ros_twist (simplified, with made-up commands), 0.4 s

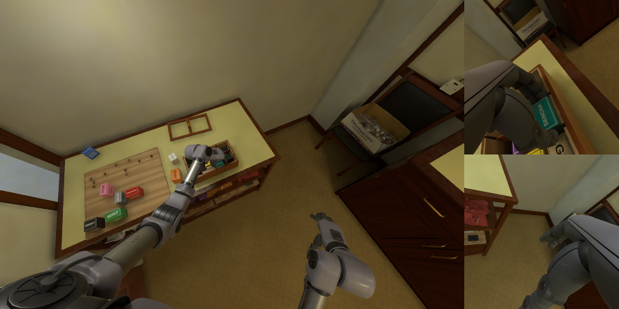R 350 -270 1103, 0 0 -100, 100 0 0, 96, tips 15 -12 123, 26 105 124, 5 106 125, -16 106 122, -40 102 103. L 562 225 937, 0 -2 -100, -70 72 -1, 46, tips 15 -16 124, 23 -77 125, 5 -77 125, -12 -43 56, -28 -41 51. Base. Camera 221 22 1783, 44 16 -88, 34 -94 0

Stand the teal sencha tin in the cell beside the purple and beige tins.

right_twist: {linear: {x: 0.000, y: 0.000, z: 0.000}, angular: {x: 0.00, y: 0.00, z: 0.00}}
right_gripper: {position: 0.096}
right_thumb: {thumb_x: 0.000, thumb_y: 0.000, thumb_z: 0.000}
right_index: {index_x: 0.000, index_y: 0.000, index_z: 0.000}
right_middle: {middle_x: 0.000, middle_y: 0.000, middle_z: 0.000}
right_ring: {ring_x: 0.000, ring_y: 0.000, ring_z: 0.000}
right_little: {little_x: 0.000, little_y: 0.000, little_z: 0.000}
left_twist: {linear: {x: 0.001, y: 0.000, z: -0.006}, angular: {x: 0.00, y: 0.00, z: -0.02}}
left_gripper: {position: 0.051}
left_thumb: {thumb_x: 0.000, thumb_y: 0.015, thumb_z: 0.000}
left_index: {index_x: 0.000, index_y: -0.010, index_z: 0.000}
left_middle: {middle_x: 0.000, middle_y: -0.010, middle_z: 0.001}
left_ring: {ring_x: 0.000, ring_y: 0.000, ring_z: 0.000}
left_little: {little_x: 0.000, little_y: 0.000, little_z: 0.000}
cmd_vel: {linear: {x: 0.000, y: 0.000}, angular: {z: 0.000}}
